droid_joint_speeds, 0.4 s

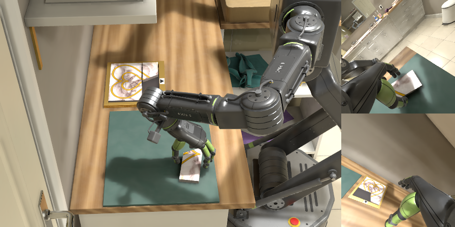R joints 122 15 -79 98 -93 100 -98, 425 19 367, 0 0 -100, 100 0 0, 96, tips 15 -12 123, 21 106 124, 4 106 125, -13 107 122, -28 104 102. L joints 87 71 -102 94 101 -110 -158, 324 442 34, -2 1 -100, 100 -4 -2, 64, tips 15 -7 124, 24 -86 126, 6 -86 125, -10 -40 66, -21 -39 59. Torso joints 380. Base. Camera 288 1382 1085, 7 -73 -68, -100 -9 -1

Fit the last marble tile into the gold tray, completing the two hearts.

[0.00, 0.00, 0.00, 0.00, 0.00, 0.00, 0.00, 0.00, 0.000, 0.000, 0.000, 0.000, 0.000, 0.000, 0.000, 0.000, 0.000, 0.000, 0.000, 0.000, 0.000, 0.000, 0.000, -0.05, -0.02, -0.01, -0.03, -0.02, 0.06, -0.01, 0.45, 0.000, -0.015, 0.000, 0.000, 0.016, 0.002, 0.000, 0.016, 0.000, 0.000, 0.000, 0.000, 0.000, 0.000, 0.000, 0.000, 0.000, 0.000, 0.000]
